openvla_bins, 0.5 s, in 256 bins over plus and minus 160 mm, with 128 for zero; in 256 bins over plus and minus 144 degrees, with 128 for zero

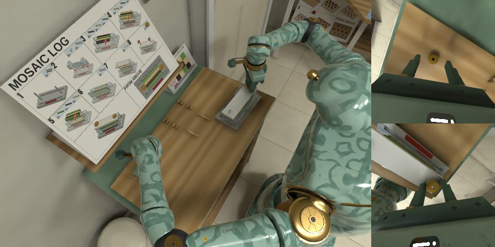R 261 -156 1057, 8 48 87, -19 -85 49, 39. L -143 169 952, -14 44 89, 31 -83 46, 62. Base. Camera 972, -7 -49 -87

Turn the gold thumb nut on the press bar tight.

128 128 127 126 113 100 91 128 128 128 128 128 128 145 128 128 128
